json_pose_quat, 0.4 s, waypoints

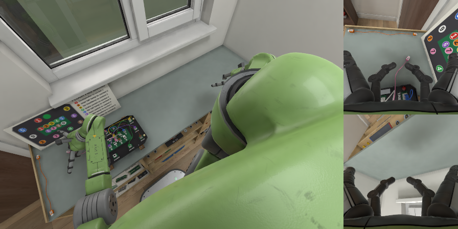R 323 -622 208, 44 -24 -87, 48 88 0, 126, tips 18 -98 131, 18 104 128, -18 21 146, -18 -22 147. L 529 261 114, 23 76 -60, 97 -16 17, 126, tips 18 102 129, 18 -104 128, -18 -18 147, -18 18 146. Base. Camera 85 -41 788, 39 -29 -87, -60 -80 0
{"right": {"position": [0.323, -0.622, 0.208], "rotation": [0.249, 0.241, 0.936, -0.064], "gripper": 0.126, "thumb": [0.018, -0.098, 0.131], "index": [0.018, 0.104, 0.128], "middle": [-0.018, 0.021, 0.146], "ring": [-0.018, -0.022, 0.147]}, "left": {"position": [0.529, 0.261, 0.114], "rotation": [0.226, -0.656, -0.609, -0.384], "gripper": 0.126, "thumb": [0.018, 0.102, 0.129], "index": [0.018, -0.104, 0.128], "middle": [-0.018, -0.018, 0.147], "ring": [-0.018, 0.018, 0.146]}, "base": [0.000, 0.000, 0.000]}

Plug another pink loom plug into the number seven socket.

{"right": {"middle": [-0.018, 0.021, 0.147]}, "left": {"position": [0.577, 0.279, 0.063], "rotation": [0.285, -0.712, -0.495, -0.409], "middle": [-0.018, -0.018, 0.146]}}
